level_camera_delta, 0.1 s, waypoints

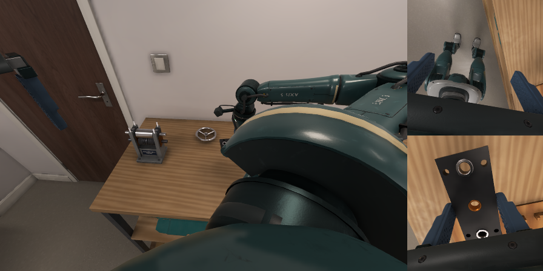R 133 416 431, 0 100 0, -6 0 100, 58. L -242 128 130, 0 100 0, 58 0 81, 110. Base. Head -54 41. Camera 573, 0 66 75, 100 0 0

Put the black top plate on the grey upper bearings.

R354464500500500501484 L500500499500500500500 B500500500 E503497
